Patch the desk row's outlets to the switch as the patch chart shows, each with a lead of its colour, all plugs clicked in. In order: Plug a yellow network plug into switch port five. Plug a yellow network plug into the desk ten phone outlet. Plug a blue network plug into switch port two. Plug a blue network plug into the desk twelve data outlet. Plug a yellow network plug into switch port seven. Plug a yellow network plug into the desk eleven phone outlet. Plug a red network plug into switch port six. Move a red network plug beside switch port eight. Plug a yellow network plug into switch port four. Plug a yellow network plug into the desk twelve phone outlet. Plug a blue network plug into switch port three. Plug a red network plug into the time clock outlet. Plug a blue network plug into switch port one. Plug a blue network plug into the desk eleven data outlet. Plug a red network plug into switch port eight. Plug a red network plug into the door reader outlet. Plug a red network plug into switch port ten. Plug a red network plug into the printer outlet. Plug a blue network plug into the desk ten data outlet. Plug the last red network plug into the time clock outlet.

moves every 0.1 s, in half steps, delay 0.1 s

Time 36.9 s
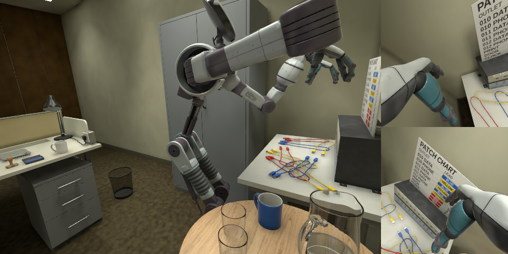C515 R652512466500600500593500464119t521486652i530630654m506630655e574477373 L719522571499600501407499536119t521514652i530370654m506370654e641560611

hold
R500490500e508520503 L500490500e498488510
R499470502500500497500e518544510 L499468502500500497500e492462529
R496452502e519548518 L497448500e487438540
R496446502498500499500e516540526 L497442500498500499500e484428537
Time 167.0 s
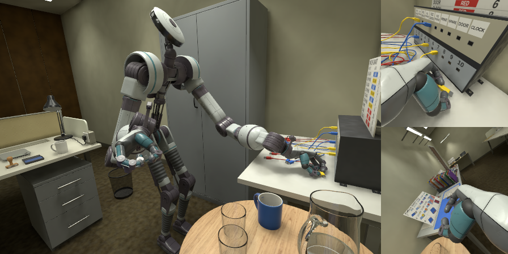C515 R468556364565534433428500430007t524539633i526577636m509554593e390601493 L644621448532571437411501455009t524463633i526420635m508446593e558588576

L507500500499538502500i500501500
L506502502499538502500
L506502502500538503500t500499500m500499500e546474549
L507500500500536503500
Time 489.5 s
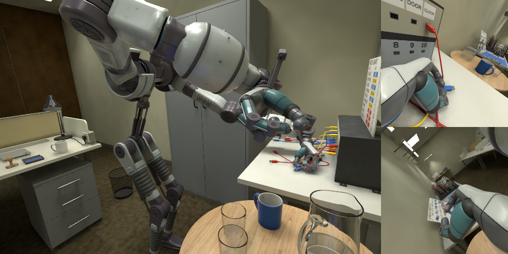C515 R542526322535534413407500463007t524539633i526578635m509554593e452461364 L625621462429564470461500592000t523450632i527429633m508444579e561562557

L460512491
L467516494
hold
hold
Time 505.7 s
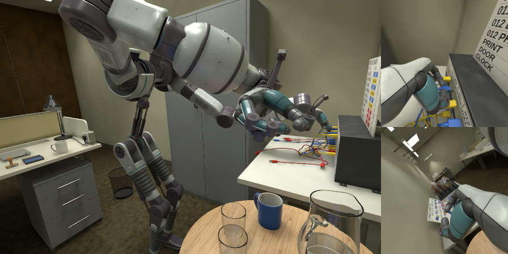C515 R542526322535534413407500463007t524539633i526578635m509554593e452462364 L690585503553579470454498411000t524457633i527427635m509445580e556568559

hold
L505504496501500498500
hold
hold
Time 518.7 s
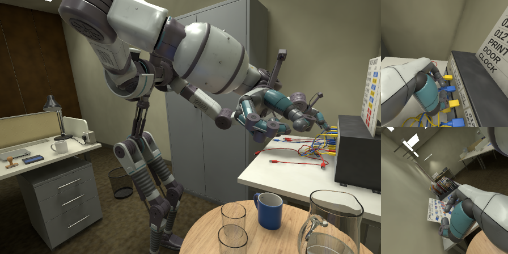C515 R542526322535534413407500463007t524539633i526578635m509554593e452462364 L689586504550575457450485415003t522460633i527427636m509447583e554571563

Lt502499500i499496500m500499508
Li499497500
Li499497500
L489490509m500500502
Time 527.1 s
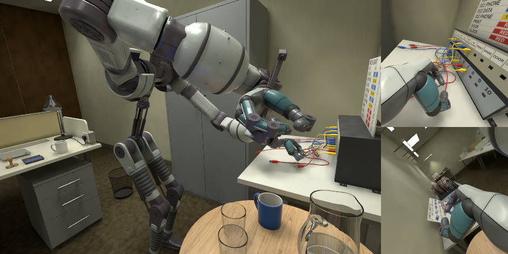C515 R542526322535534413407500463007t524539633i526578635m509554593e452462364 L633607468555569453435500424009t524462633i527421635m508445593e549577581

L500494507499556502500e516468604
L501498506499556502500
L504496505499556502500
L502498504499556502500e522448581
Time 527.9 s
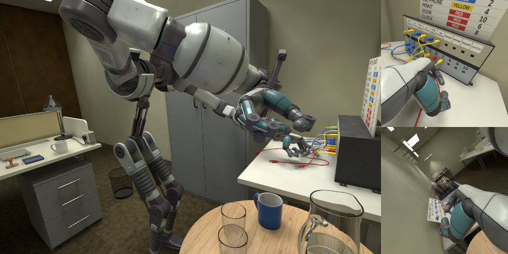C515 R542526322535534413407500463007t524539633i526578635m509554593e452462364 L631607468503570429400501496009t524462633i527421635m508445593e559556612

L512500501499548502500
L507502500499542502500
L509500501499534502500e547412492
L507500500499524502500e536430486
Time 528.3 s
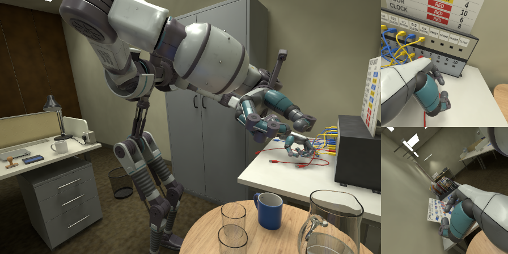C515 R542526322535534413407500463007t524539633i526578635m509554593e452462364 L632608468481570431404500527009t524462633i527421635m508445593e569538612

L506500502500516500500
L503500500502514501500e526450484
L495502494500516503500
L496502495499514502500e531434470
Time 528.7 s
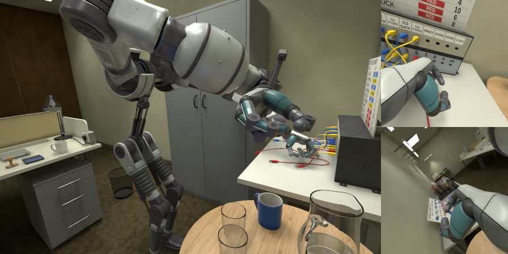C515 R542526322535534413407500463007t524539633i526578635m509554593e452462364 L631609468472569434408499538009t524462633i527421635m508445593e575527608

L513498502501508498500e522450476
L515502503504506498500e504496491
L506502499503510500500e486542502
L502504501500514500500
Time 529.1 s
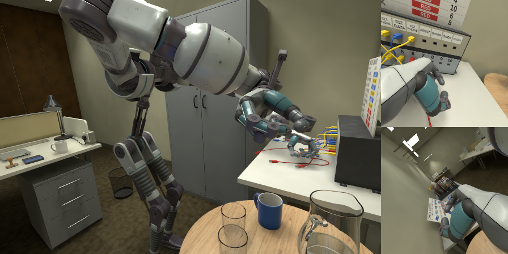C515 R542527322535534413407500463007t524539633i526578635m509554593e452462364 L633609468468571437410500544009t524462633i527421635m508445593e576525606

L504504498498524499500
L505510496500532500500
L507512493499536502500
L509514491498540499500
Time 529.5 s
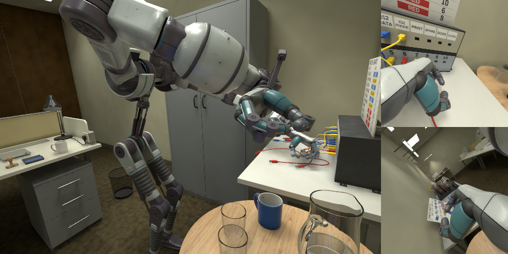C515 R542526322535534413407500463007t524539633i526578635m509554593e452461365 L634610467455570445422499563009t524462633i527421635m508445593e571541600

L506522492500540500500
L506516492500532500500
L505510493500524500500
hold
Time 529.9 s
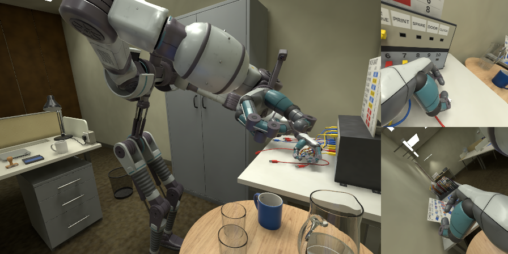C515 R542526322535534413407500463007t524539633i526578635m509554593e452461365 L634614466442570457440500580009t524462633i527421635m508445593e571546585

hold
hold
L500500500
hold
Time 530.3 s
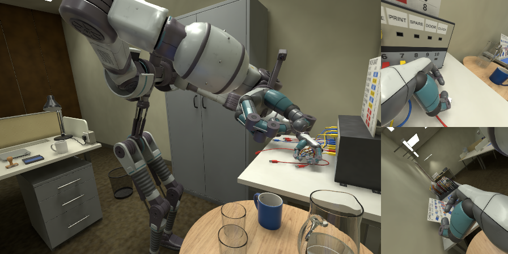C515 R542526322535534413407500463007t524539633i526578635m509554593e452461365 L634614467442570458441500581009t524462633i527421635m508445593e571546584

Le492516497
Le486530492
L498502499500502500500e482536490
Le481534489
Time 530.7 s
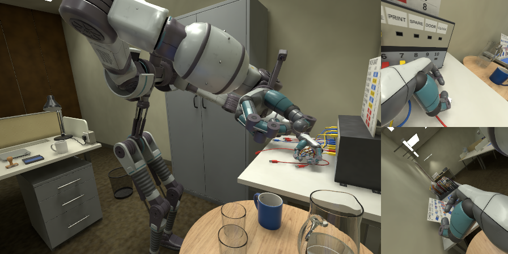C515 R542526322535534413407500463007t524539633i526578635m509554593e452462364 L634614466442570458442500581009t524462633i527421635m508445593e569551582

Le479534488
Le479532485
Le478534482
Le478532482
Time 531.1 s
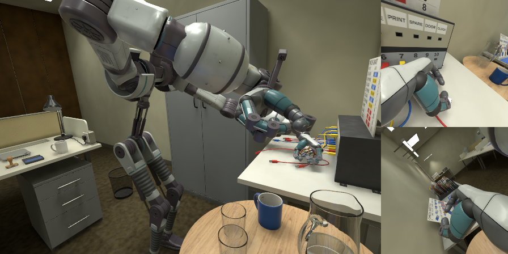C515 R542526322535534413407500463007t524539633i526578635m509554593e452462364 L634614466442570458442500581009t524462633i527421635m508445593e564559579

L500498500e478530480
Le477530477
Le478528472
L500502500
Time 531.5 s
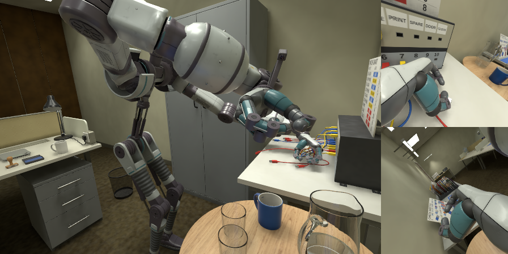C515 R542526322535534413407500463007t524539633i526578635m509554593e452462364 L634614466442570458442500581009t524462633i527421635m508445593e560566574

hold
hold
L504506501501514498500
L509512501502530497500
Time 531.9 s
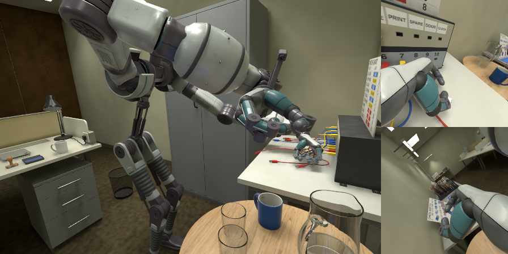C515 R542526322535534413407500463007t524539633i526578635m509554593e452462364 L634615467440570461445500583009t524462633i527421635m508445593e561564571

L510512500503536495500
L509512501503534495500
L504506501502522497500
hold
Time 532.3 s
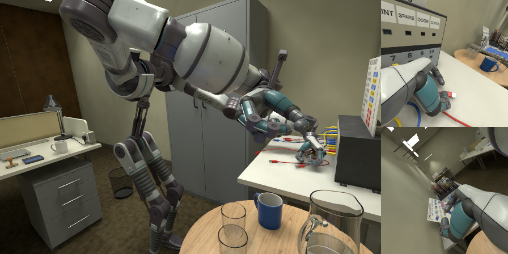C515 R542527322535534413407500463007t524539633i526578635m509554593e452462364 L635617467435572475465500594009t524462633i527421635m508445593e568550554

hold
hold
hold
L490510498500504500500
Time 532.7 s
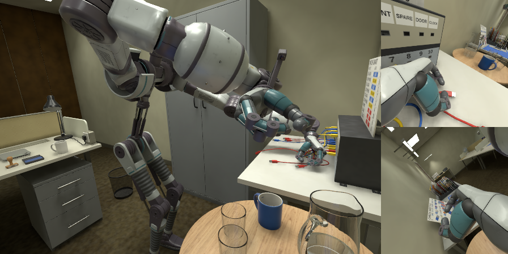C515 R542526322535534413407500463007t524539633i526578635m509554593e452462364 L635617468435572476465500594009t524462633i527421635m508445593e568550553

L482518497500506500500
L487522498500506500500
L496518499
L500510500500500500500
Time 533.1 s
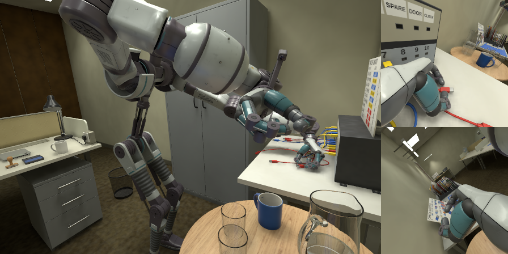C515 R542526322535534413407500463007t524539633i526578635m509554593e452462364 L633621468434572478469500595009t524462633i527421635m508445593e568549550

hold
L500502500
Lt500497500i500502500
Lt500494500i500505500
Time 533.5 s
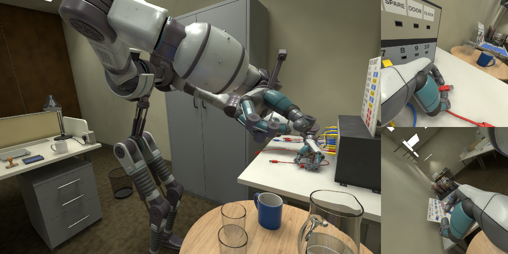C515 R542526322535534413407500463007t524539633i526578635m509554593e452462364 L633621468435572478468500595009t524462633i527421635m508445593e567549550

Li500505500
Li500505500
Lt499501500i500502500
Lt500495497i501507497m500500499
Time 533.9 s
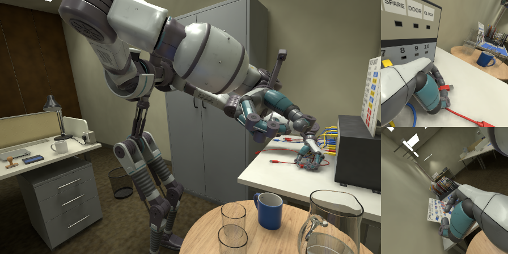C515 R542526322535534413407500463007t524539633i526578635m509554593e452462364 L633621468435572478468500595002t525458634i527426636m508445593e567550550

Lt501486493i503514492m500501496
Lt502480490i504519489
Lm500500496
Lm500500496
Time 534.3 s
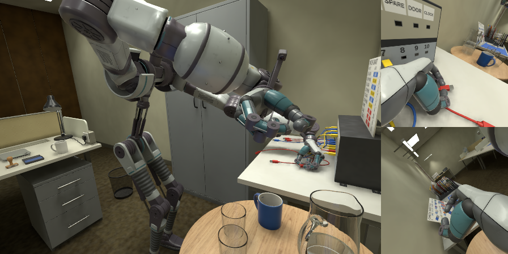C515 R542526322535534413407500463007t524539633i526578635m509554593e452462364 L633621468435572478468500595000t525457633i527428635m508446588e567550550

Li504519489m500500496
Lm500500496
Lt502480490m500500496
L500500500
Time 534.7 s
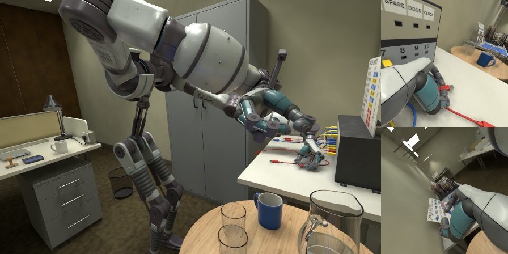C515 R542526322535534413407500463007t524539633i526578635m509554593e452462364 L633621468435572478468500595000t525457633i527428636m509446583e567550550

L500490503499492502500m500500496
L499480504499482502500
L498472510500472500500
L496464509498464499500m500498499
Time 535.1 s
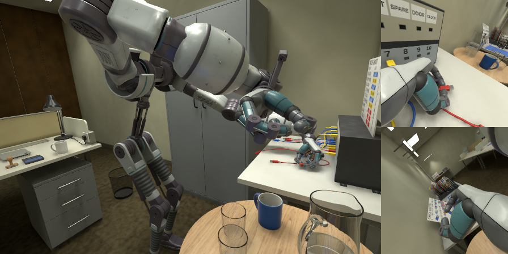C515 R542527322535534413407500463007t524539633i526578635m509554593e452462364 L633618468437573471457499590000t525457633i527428636m509446579e564560564

L495464511497458500500
L493470510497452500500
L495474511498448499500
L495480511498446499500
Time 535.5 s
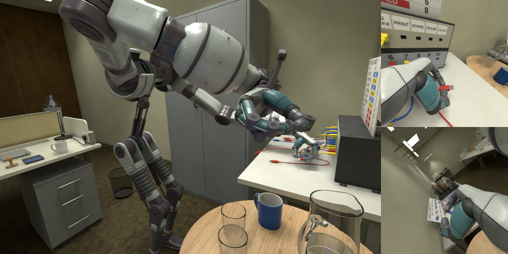C515 R542526322535534413407500463007t524539633i526578635m509554593e452462364 L633611469452573453429499571001t524457633i527428636m509444579e554571586

L495484511498446499500
L495488511500446500500
L497490508501446498500
L498490506501446498500
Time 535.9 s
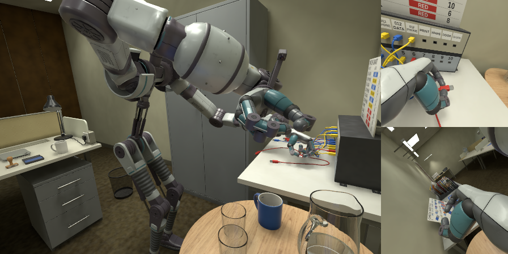C515 R542526322535534413407500463007t524539633i526578635m509554593e452462364 L633608471475574438407499537001t524457633i527428636m509444579e545578599

L497492505501448498500
L499492504504448498500
L503494507504446498500
L504494505504444498500
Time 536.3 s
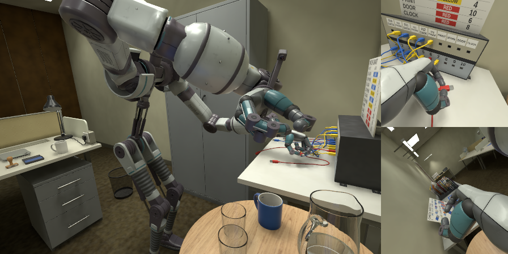C515 R542526322535534413407500463007t524539633i526578635m509554593e452462364 L634607473501575434400500499001t524457633i527428636m509444579e532589593

L505496503506444499500
L508494503506446499500
L509496501504446501500e471520416
L513498499504444501500e499502431
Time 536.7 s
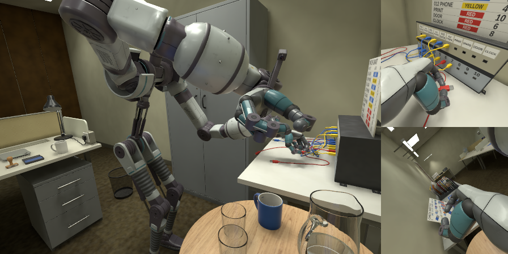C515 R542526322535534413407500463007t524539633i526578635m509554593e452462364 L637606474525577441408499460001t524457633i527428636m509444579e522597577

L517496497506444502500e526484442
L521498495506446502500e542474447
L526498491504446501500e554462443
L537504482503448502500e562452431
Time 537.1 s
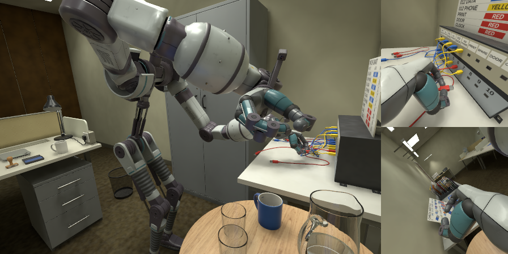C515 R542526322535534413407500463007t524539633i526578635m509554593e452462364 L642605474546578457432500427001t524457633i527428636m509444579e530592565

L550502474502454501500e558448414
L557506467503472500500e544452419
L557506460503492500500e536458438
L547504467502502501500
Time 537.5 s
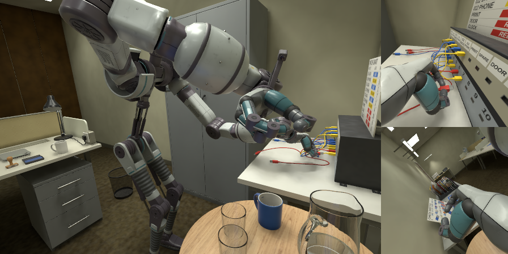C515 R542527322535534413407500463007t524539633i526578635m509554593e452462364 L654606467554578469449501414001t524457633i527428636m509444579e540582550

L532504478502504501500
L515500489
L505500496
hold
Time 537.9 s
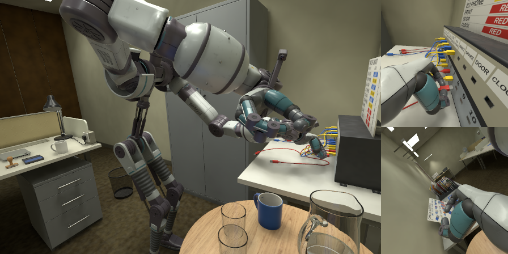C515 R542526322535534413407500463007t524539633i526578635m509554593e452462364 L658607465553579468447501415001t524457633i527428636m509444579e542579546

L500498500
L503500500
L508504496503498507500
L513504492506494512500
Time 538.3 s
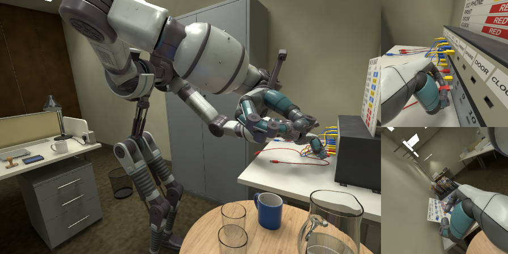C515 R542526322535534413407500463007t524539633i526578635m509554593e452462364 L659608464552580469448501415001t524457633i527428636m509444579e543578545

L509498491511492512500
L502498494511492512500
hold
hold
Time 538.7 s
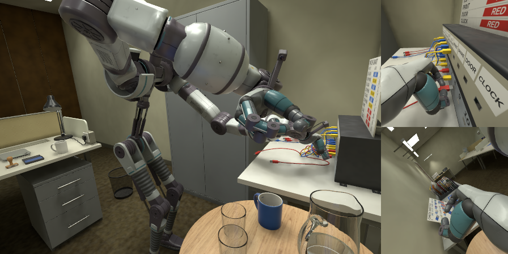C515 R542527322535534413407500463007t524539633i526578635m509554593e452462364 L660607463547585476452502412001t524457633i527428636m509444579e545572538

hold
hold
hold
hold
hold
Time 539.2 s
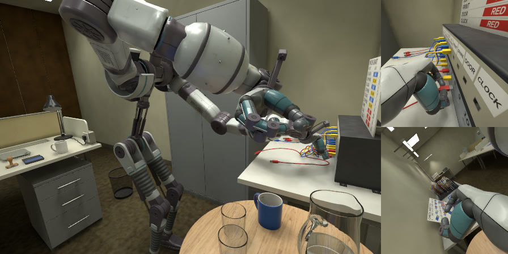C515 R542526322535534413407500463007t524539633i526578635m509554593e452462364 L660607463547585477452502412001t524457633i527428636m509444579e545572538

hold
hold
hold
hold
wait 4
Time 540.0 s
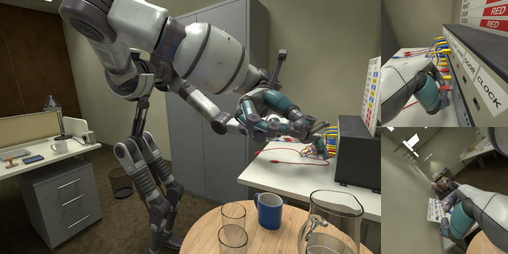C515 R542526322535534413407500463007t524539633i526578635m509554593e452462364 L660607463547585477452502412001t524457633i527428636m509444579e545572538

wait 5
L500500500500498503500
L502500497
L506498495
L509500494
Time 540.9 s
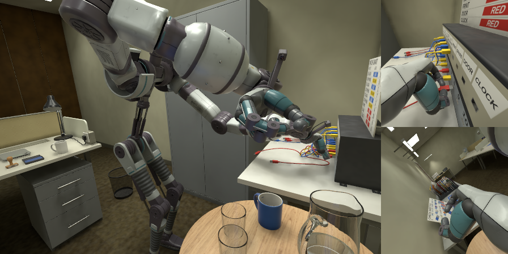C515 R542526322535534413407500463007t524539633i526578635m509554593e452462364 L660607463546586477452502412001t524457633i527428636m509444579e546571536

L509500494
L513500492
L500502500
hold
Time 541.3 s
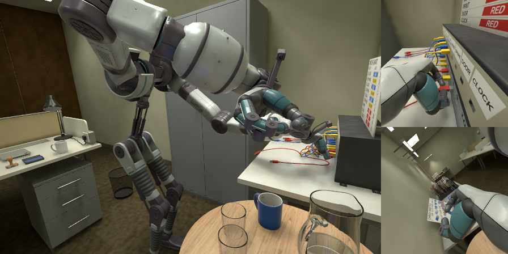C515 R542526322535534413407500463007t524539633i526578635m509554593e452462365 L660607463546586477453502412001t524457633i527428636m509444579e546571536

hold
hold
hold
hold
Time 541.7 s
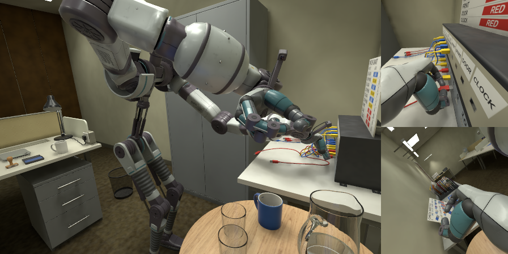C515 R542526322535534413407500463007t524539633i526578635m509554593e452462364 L660607463546586477453502412001t524457633i527428636m509444579e546571536

L503500500
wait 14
L501500498502500501500
L501498498503496500500
L500498497506492499500
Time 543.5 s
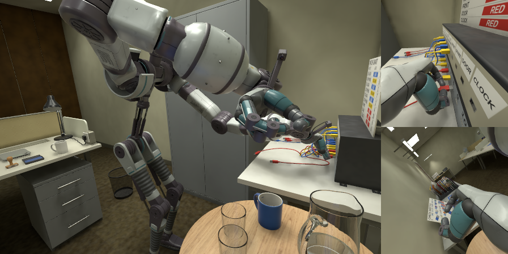C515 R542526322535534413407500463007t524539633i526578635m509554593e452462364 L661607463546586478453502412001t524457633i527428636m509444579e546571535

L499498494507490497500
L499498494506492499500
L503498495503496500500
L507498493e513482492
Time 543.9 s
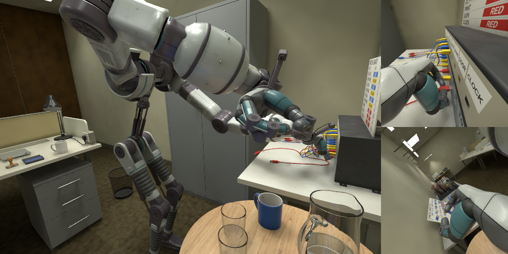C515 R542526322535534413407500463007t524539633i526578635m509554593e452462364 L661607462548586484459506409001t524457633i527428636m509444579e547568531

L507498493e514482498
L506498495500500500500e509490497
hold
L505502496
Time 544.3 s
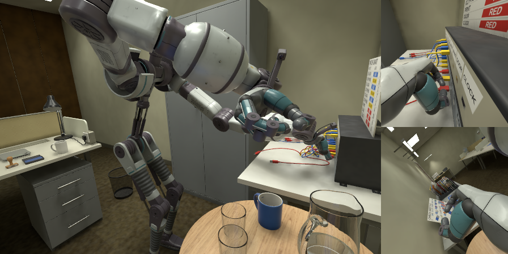C515 R542526322535534413407500463007t524539633i526578635m509554593e452462364 L661607462548586485460507409000t523456633i527427636m509444579e548566531

hold
hold
L509502494498502496500
L510502492
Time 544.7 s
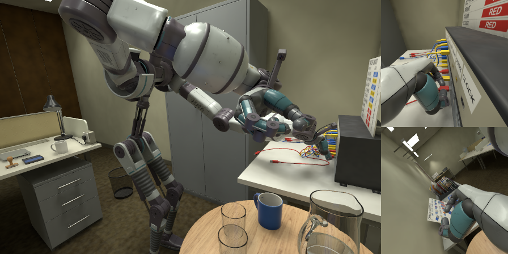C515 R542526322535534413407500463007t524539633i526578635m509554593e452462364 L661607462549586485460507409000t523457633i527427636m509444579e548566531

hold
hold
hold
hold
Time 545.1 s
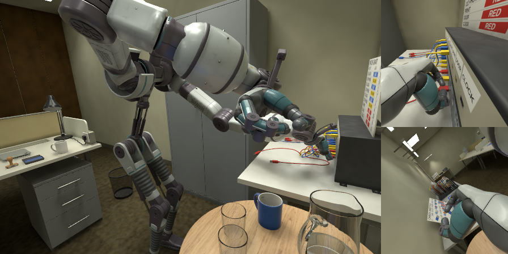C515 R542526322535534413407500463007t524539633i526578635m509554593e452462364 L662607461550585484460507409000t523456633i527427636m509444579e548566531

L505502496
L504502498t503485493i503516492
Lt501495498i501506498
L504502498498500499500t500501500i500499500
hold
Lt500501500
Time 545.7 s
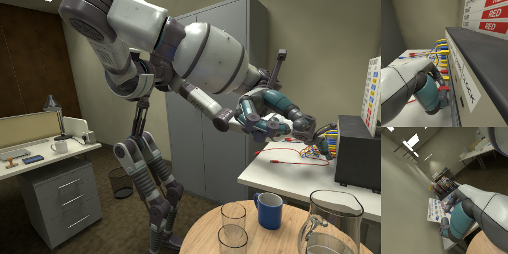C515 R542526322535534413407500463007t524539633i526578635m509554593e452462364 L662606461551585484460506409002t523457633i527426636m509444579e548566531

Lt500501500i500499500
Lt500503500i500497500
Lt501504500
Lt500502500
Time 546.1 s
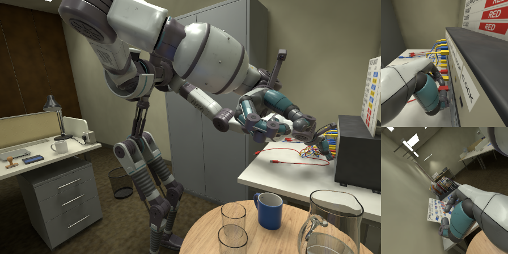C515 R542526322535534413407500463007t524539633i526578635m509554593e452462364 L662606461551585484460506409006t523460633i526424636m509444579e548566530

L502504501i500498500
Lt500499500
Li499498500
hold
hold
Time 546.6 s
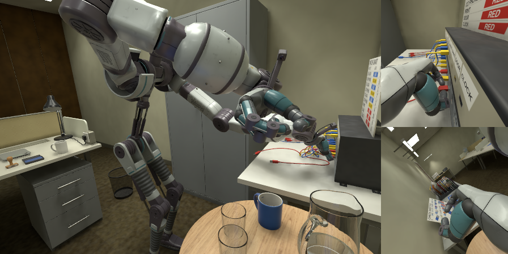C515 R542526322535534413407500463007t524539633i526578635m509554593e452462364 L662607461551585484460507409006t523460633i526424635m509444579e548566530

L499500504499502502500
L494500508
L490500510496502499500
L485500511
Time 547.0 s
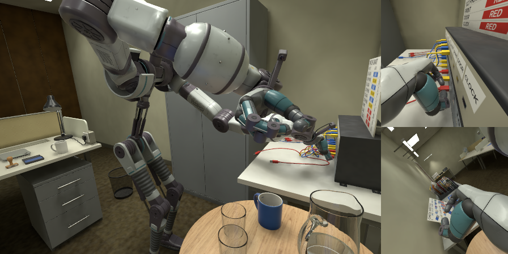C515 R542527322535534413407500463007t524539633i526578635m509554593e452462364 L661607462550585482459505409007t523460633i526422636m509444579e547569533

L485500511497504498500i500501500m500500501
L484502509497504498500m500501506
L490502508t501500500m500500508
Lm500500508
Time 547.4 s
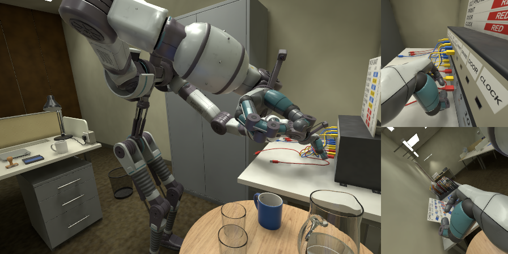C515 R542526322535534413407500463007t524539633i526578635m509554593e452462364 L658607464551583479457504410006t523460633i526423636m509445584e545573538

Lm500500507
L501500498m500500503
Lm500500502
Lm500500502
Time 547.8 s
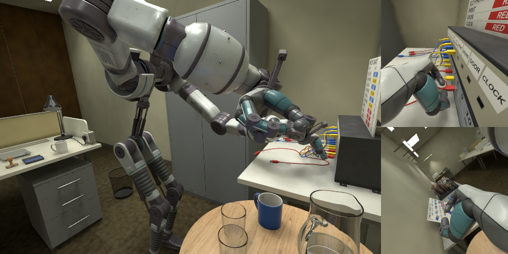C515 R542526322535534413407500463007t524539633i526578635m509554593e452462364 L658607464551584479457504410006t524460633i526423636m509445590e545573538

hold
Lm500501502
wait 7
L500500500498500499500
L500502503493504495500
